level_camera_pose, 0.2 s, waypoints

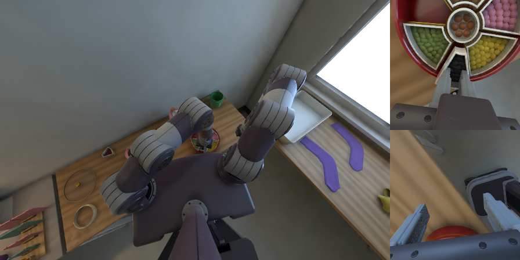R 296 810 335, 0 100 0, 10 0 -99, 94. L 56 830 278, 0 100 0, 98 0 -20, 18. Base. Camera 909, 0 90 44, 100 0 0
R574702334500600500510500401094 L514708320500600500598500480018 B500500500

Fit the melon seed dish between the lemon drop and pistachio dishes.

R574702334500600500512500401094 L513710319500600500598500480023
